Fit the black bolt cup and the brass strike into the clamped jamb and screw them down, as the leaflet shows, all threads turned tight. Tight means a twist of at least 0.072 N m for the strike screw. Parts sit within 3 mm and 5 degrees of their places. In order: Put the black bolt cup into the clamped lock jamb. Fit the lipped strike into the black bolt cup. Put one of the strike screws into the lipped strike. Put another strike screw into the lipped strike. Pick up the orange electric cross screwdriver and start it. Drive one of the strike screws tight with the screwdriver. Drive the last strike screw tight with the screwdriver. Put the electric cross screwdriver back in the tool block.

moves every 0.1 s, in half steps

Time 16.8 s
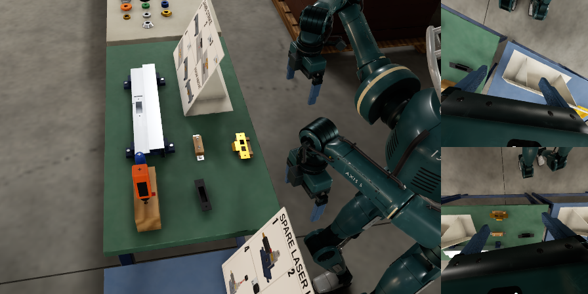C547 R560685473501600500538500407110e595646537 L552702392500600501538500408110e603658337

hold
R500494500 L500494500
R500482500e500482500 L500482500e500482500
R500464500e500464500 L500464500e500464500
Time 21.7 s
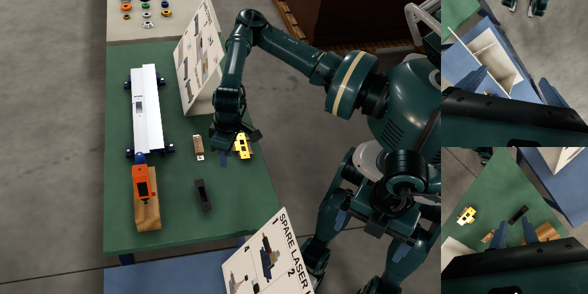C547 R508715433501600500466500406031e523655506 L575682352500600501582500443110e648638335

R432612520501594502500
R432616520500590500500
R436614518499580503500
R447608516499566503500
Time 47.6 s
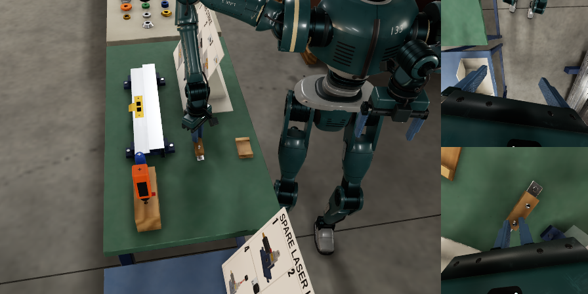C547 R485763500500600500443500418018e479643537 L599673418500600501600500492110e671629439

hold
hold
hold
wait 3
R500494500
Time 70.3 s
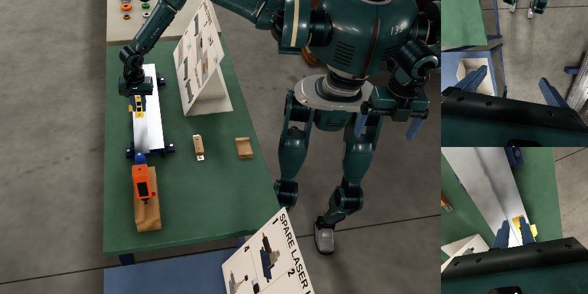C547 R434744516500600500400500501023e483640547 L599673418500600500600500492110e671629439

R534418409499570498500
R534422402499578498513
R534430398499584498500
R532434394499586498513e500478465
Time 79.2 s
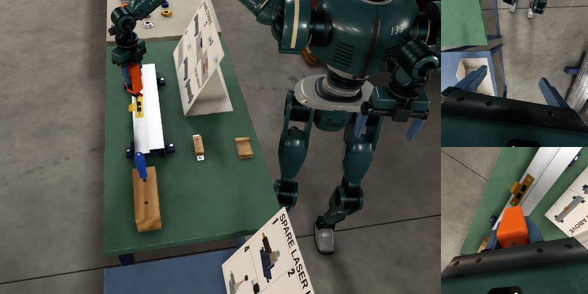C547 R431716523500600499557500582042e491628554 L599673418500600501600500492110e671629439

hold
hold
hold
R498506501
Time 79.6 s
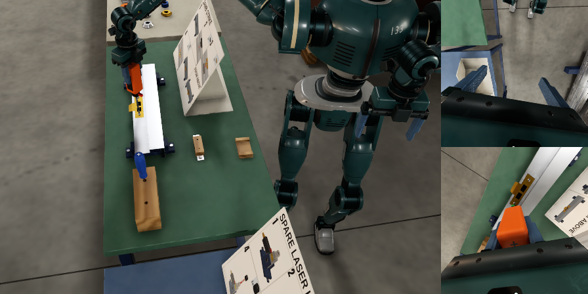C547 R431716523500600499557500582042e491628554 L599673418500600501600500492110e671629439

hold
hold
hold
hold
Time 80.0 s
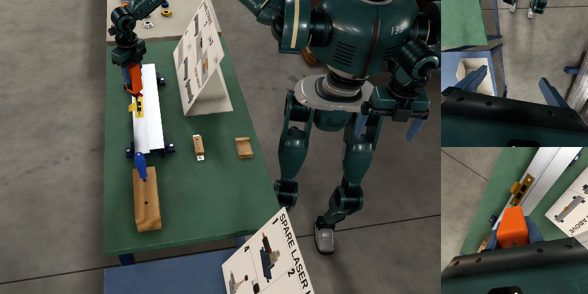C547 R431716523500600499557500582042e491628554 L599673418500600501600500492110e671629439

hold
hold
hold
hold
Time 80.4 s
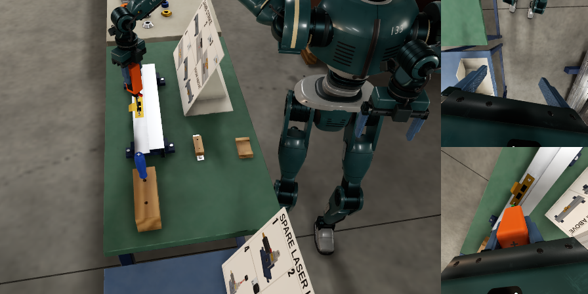C547 R431716523500600499557500582042e491628554 L599673418500600501600500492110e671629439

hold
hold
R499506498
hold
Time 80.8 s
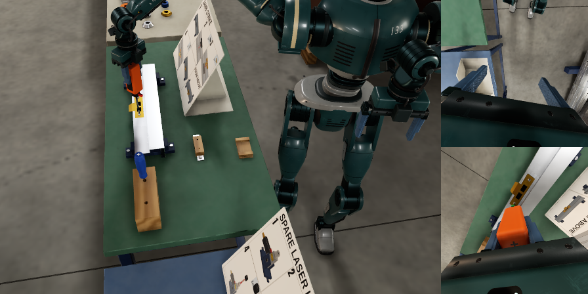C547 R431717523500600499557500582042e491628554 L599673418500600501600500492110e671629439

hold
R498506501
hold
hold
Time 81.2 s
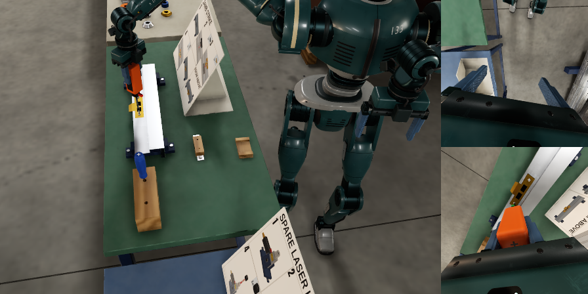C547 R431717523501600499557500582042e491629554 L599673418500600501600500492110e671629439

hold
hold
hold
R500508500
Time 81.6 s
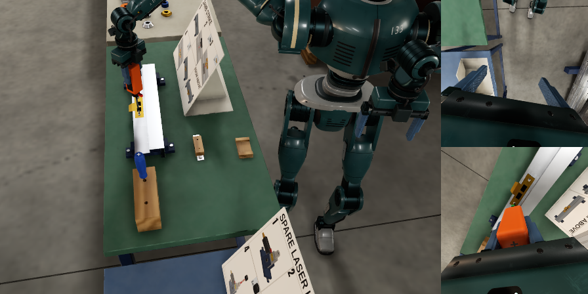C547 R431717523501600499557500582042e491629554 L599673418500600501600500492110e671629439

hold
hold
hold
hold
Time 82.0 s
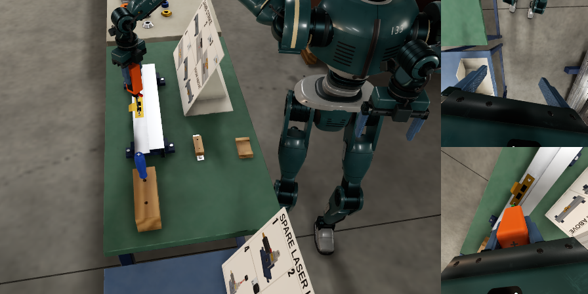C547 R431717523500600499557500582042e491628554 L599673418500600501600500492110e671629439

hold
hold
hold
R497508499
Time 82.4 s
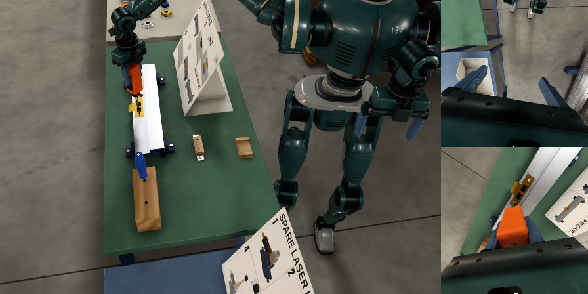C547 R431717523500600499557500582042e491628554 L599673418500600501600500492110e671629439

hold
hold
hold
hold
